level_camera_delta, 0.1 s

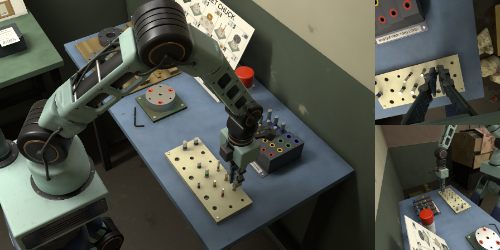R 127 1030 743, 0 100 1, 52 1 -85, 7. Base. Camera 1080, 0 74 68, 100 1 0

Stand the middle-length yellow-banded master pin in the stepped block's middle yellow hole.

R500495500500500500493 B500500500
